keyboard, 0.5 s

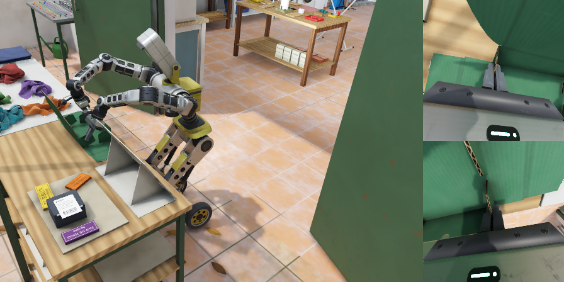R -661 1066 1842, 20 97 15, -62 0 78, 2. L -592 1054 1587, -44 83 -35, -63 0 78, 2. Base. Camera 1114, 3 55 84, 100 -6 0

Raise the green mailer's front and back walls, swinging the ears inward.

R> i1 l1 x2 L> d9 f9 w8 k8 e1 j10 x2
